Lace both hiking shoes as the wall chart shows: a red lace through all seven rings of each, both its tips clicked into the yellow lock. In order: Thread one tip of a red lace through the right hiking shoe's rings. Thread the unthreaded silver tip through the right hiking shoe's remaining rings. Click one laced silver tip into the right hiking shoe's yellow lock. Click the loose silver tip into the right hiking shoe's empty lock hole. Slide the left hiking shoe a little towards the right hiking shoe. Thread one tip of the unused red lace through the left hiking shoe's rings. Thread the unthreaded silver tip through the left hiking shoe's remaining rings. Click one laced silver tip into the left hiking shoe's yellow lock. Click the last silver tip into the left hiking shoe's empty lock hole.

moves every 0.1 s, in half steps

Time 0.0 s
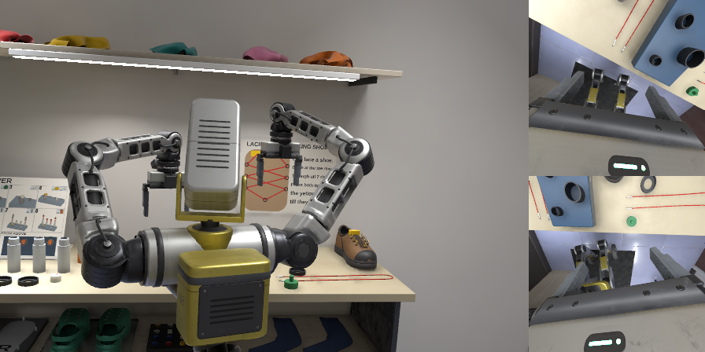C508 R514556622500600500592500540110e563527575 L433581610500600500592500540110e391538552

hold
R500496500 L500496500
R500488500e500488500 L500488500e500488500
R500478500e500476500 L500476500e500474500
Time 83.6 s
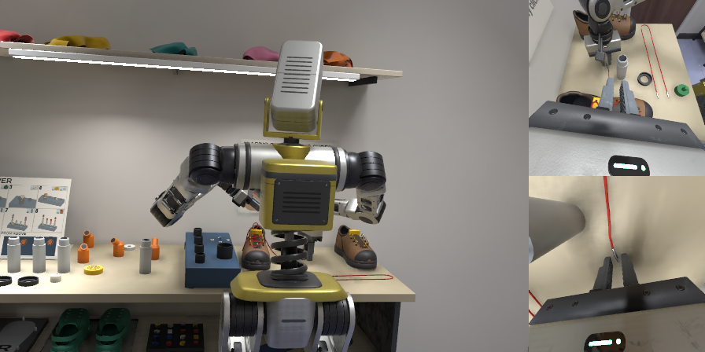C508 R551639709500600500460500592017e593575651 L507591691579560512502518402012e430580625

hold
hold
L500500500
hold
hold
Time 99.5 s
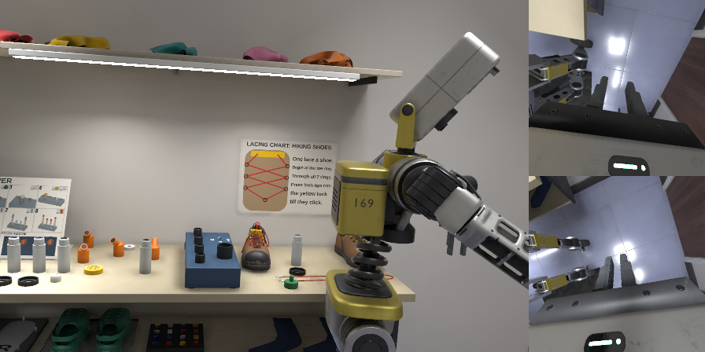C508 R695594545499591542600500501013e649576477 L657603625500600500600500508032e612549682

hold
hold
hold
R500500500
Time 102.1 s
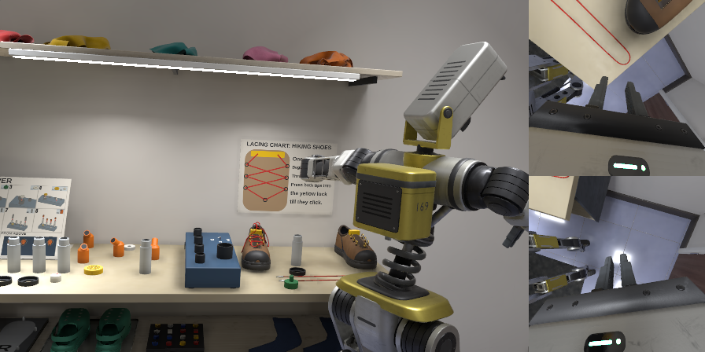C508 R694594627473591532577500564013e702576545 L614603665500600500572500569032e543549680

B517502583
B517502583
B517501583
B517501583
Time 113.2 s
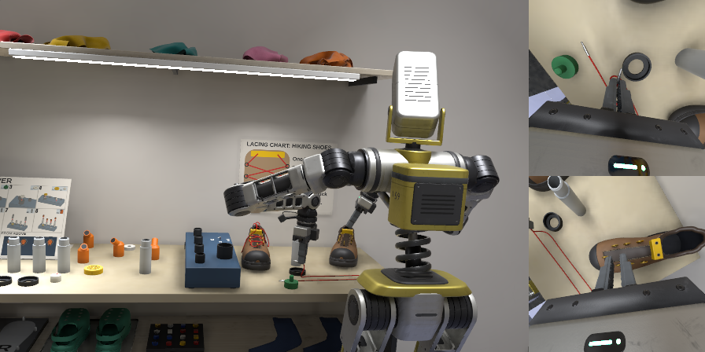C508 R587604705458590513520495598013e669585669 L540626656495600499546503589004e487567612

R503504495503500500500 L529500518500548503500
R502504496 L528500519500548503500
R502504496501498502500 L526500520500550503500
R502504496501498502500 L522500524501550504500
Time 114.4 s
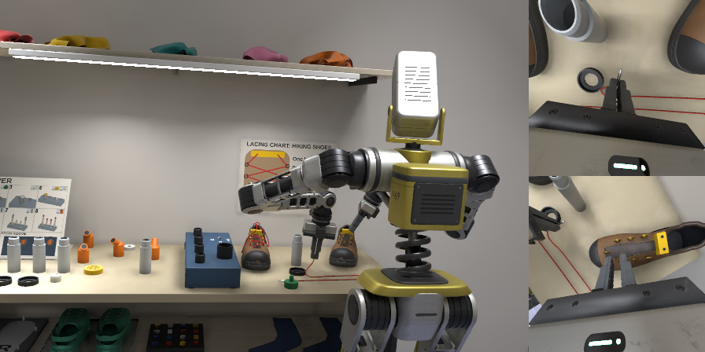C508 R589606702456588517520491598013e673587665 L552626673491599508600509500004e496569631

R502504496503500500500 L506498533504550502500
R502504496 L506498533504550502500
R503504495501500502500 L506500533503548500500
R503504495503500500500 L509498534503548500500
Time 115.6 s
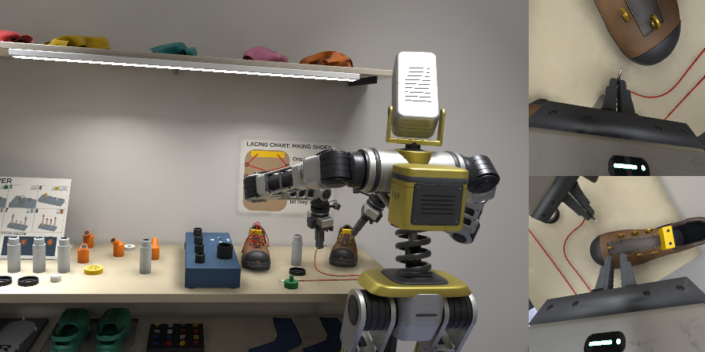C508 R590609699454586522520486597013e677590662 L559622694507598519542514410004e499561640

R500504497 L520478515504550499500
R500504497503500500500 L522476505502550499500
R500504497 L523478500502548499500
R500504497 L524480498503548498500
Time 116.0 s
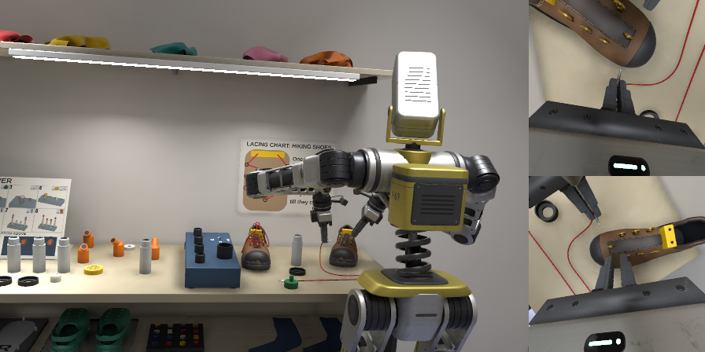C508 R590610698454586524520484597013e678591661 L564617697516597516501516401004e500559642

R498508497503500500500 L527486502503546498500
R483522498 L534500514502528499500
R474534500 L542510523
R481524502 L529510518
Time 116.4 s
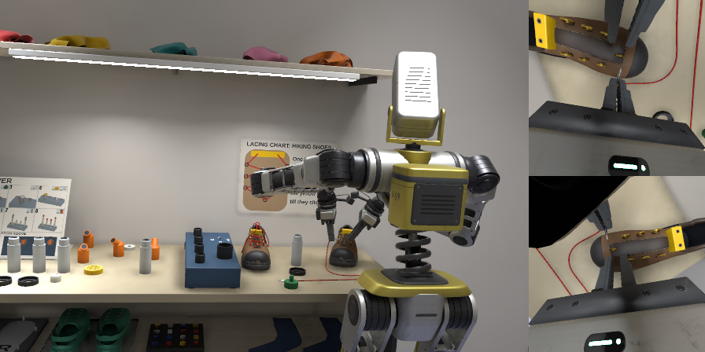C508 R587614698454585525520482596013e676592660 L572616700521597513480518404004e505559647

R494508499
R499500498 L498500501500500500500
hold
L500500500
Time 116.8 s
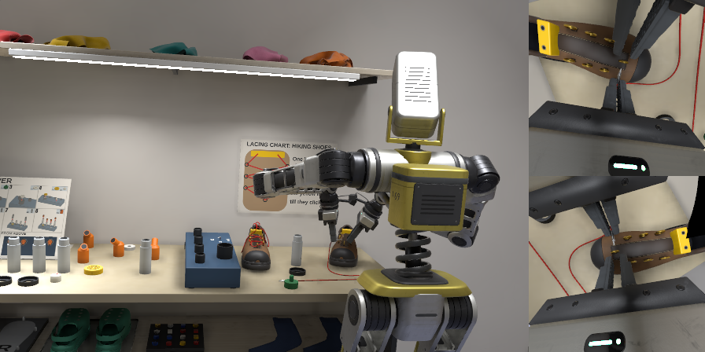C508 R586615697454585525520482596013e675593660 L573617701521597513480517404004e506559647

hold
hold
hold
R498508501 L503506500
R497516502 L504514499
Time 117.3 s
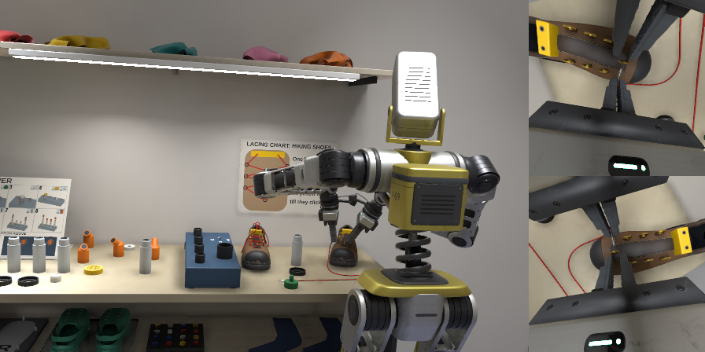C508 R586617698454585525520482596013e675593660 L573617701520597513480517404004e506560648

R496520501 L506518498
R496518501 L507516499
hold
R500504500 L502502499
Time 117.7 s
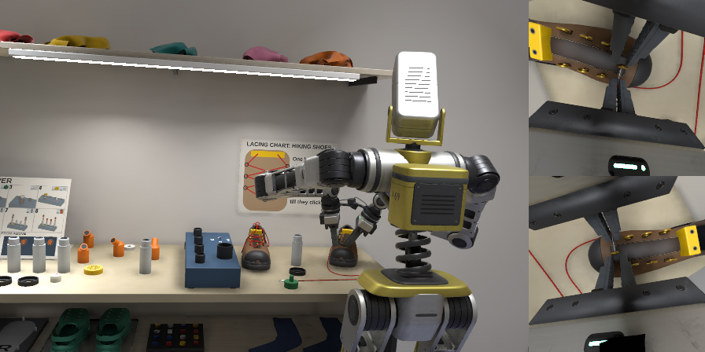C508 R586619698454585525520482596013e675594659 L574620700520597513480517404004e507561648

L509498498
L517496496e509494508
L523496494e510494510
R500500500 L521496494
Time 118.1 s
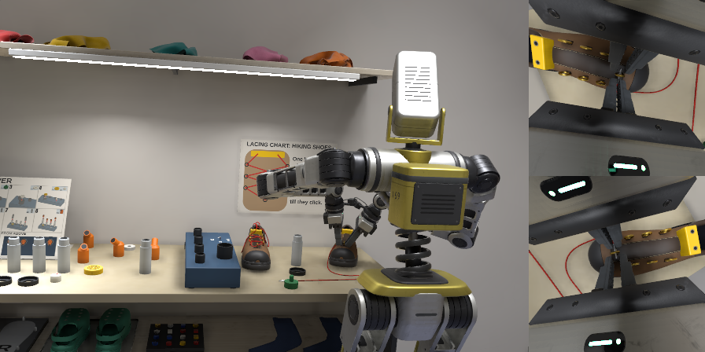C508 R586620698454585525520482596013e675593658 L578619700520597513480517404004e509560649

L512498496
L504498499
hold
R500500500500500500487
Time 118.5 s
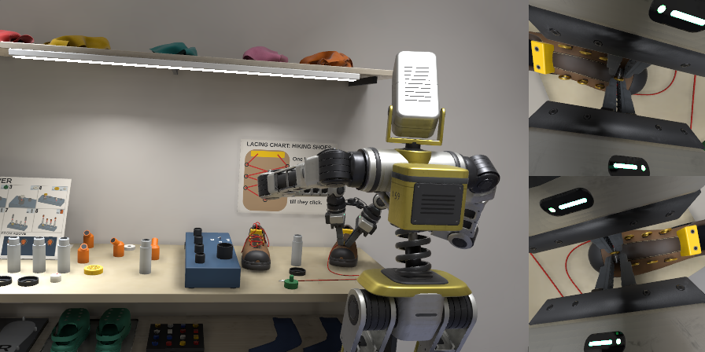C508 R586620698454585525520482596013e675593659 L579619699520597513480517404004e510561650

hold
hold
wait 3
L500500500500500500510
L500500500500500500509
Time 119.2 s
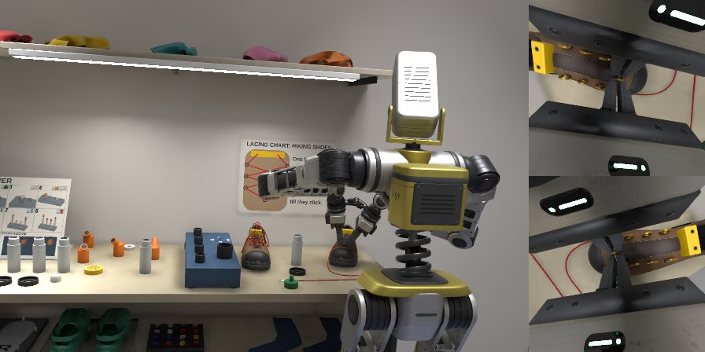C508 R586620698454585525520482596004e675593659 L579619699520597513480517404005e510561650

hold
hold
R506498498 L500496500
R516496495 L498490501
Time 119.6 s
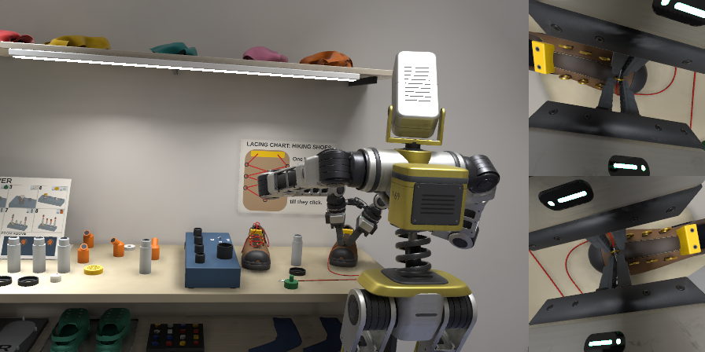C508 R587619698454585525520482596004e675593658 L579619699520597513480517404013e510560650

R523496494 L498484501
R526496494 L502482499
R526496494 L502482499
R526496494 L503484500
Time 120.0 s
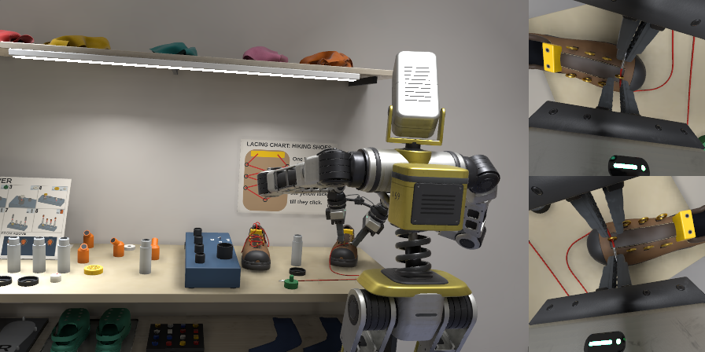C508 R592618696454585525520482596004e680593657 L579615699520597513480517404013e509559650

R517492496501498507500 L513488497498502491500
R507486499505496522500 L532494492495504478500
R500484503506496526500 L538502493493504475500
R500488503504496517500 L533506494496502483500
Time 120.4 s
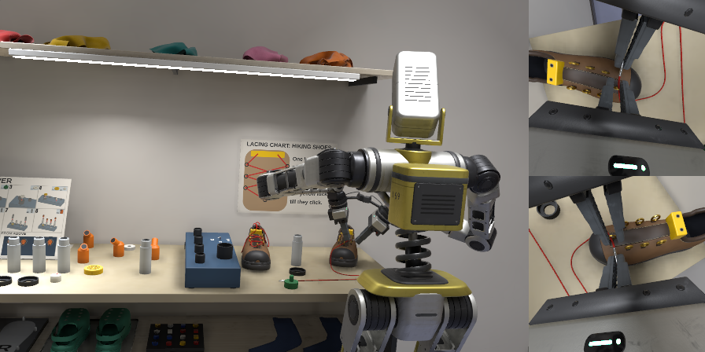C508 R594616696443578526520483596004e687594653 L585614698533594510480517403013e509561649

R500494503502498509500 L523506494500502490500
hold
R500498500
hold
R500500500 L500502500500500500487
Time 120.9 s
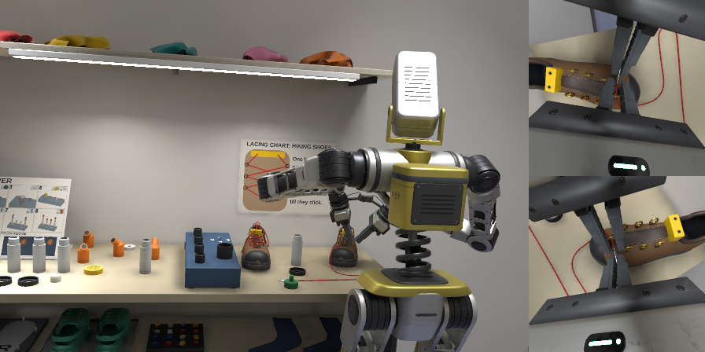C508 R594615696440576526520483596004e689594652 L588614697537593509480518404013e510563649

hold
hold
L500500500
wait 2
R500500500500500500510
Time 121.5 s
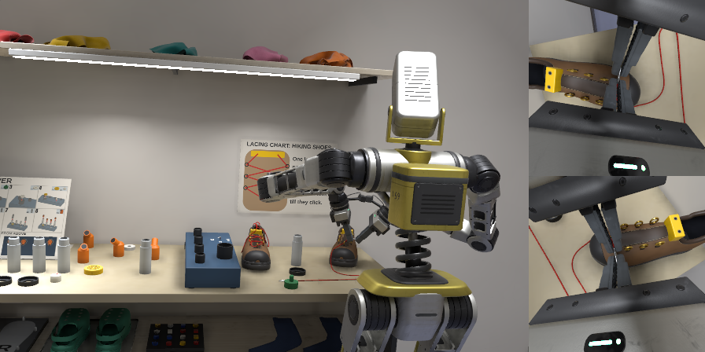C508 R594615696440576526520483597004e689594652 L588615697537592510480518404004e510563649

R500500500500500500509
hold
hold
R499502506 L495498507501498507500
R500504516 L484498518503496520500
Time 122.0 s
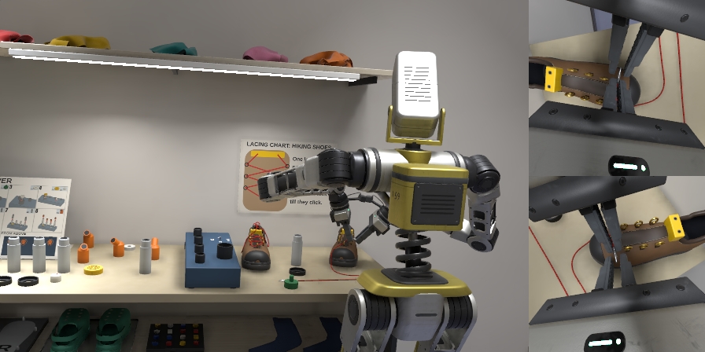C508 R594615697440576526520483597013e689594652 L587614698535593510480517404004e510562650

R500504523 L477496526505496529500
R500504523501500502500 L474494528508494532500
R499506521 L477494526508494532500
R498508520 L481498521507494528500
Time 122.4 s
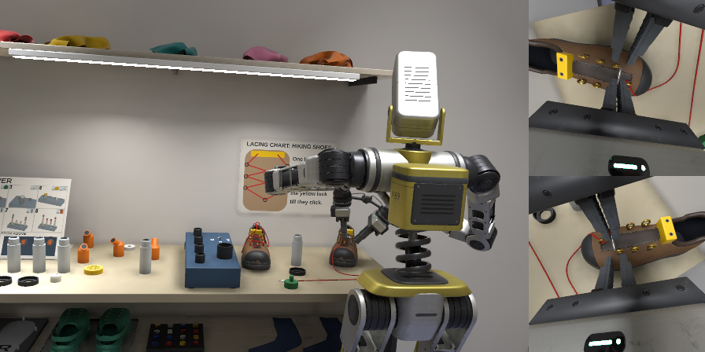C508 R594616702440575526520483596013e688593653 L582613704512598515480517404004e516557655

R497514515 L488508514505496519500
R495520507 L499516506
R496518501 L506516501
R497510500 L504510499
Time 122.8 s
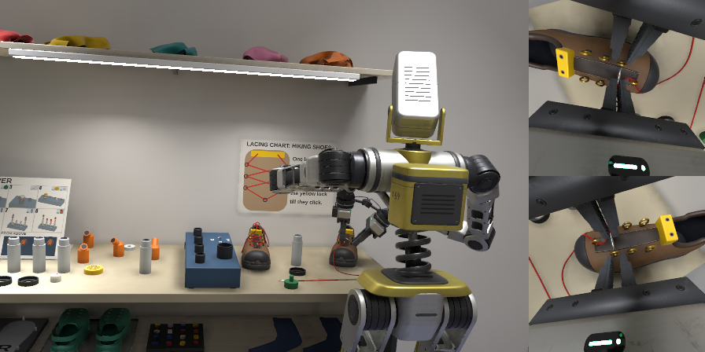C508 R593620704440575526520482596013e686594653 L582616705503598517480518404004e519557657

R500504500 L506508501
L513508500
L520506497
L525506496
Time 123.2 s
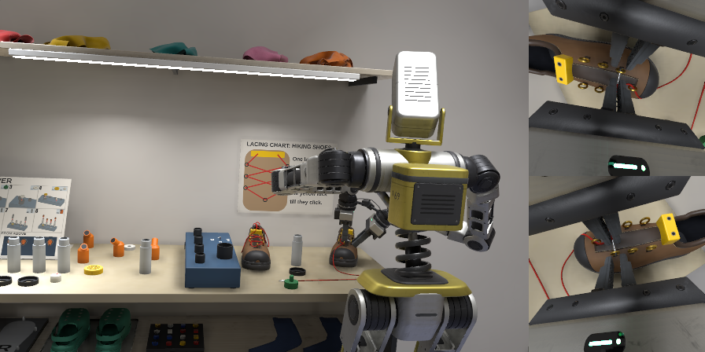C508 R593620704440575526520482596013e686594653 L584617705503598517480518404004e521558658

L519506498
L509504498
hold
hold
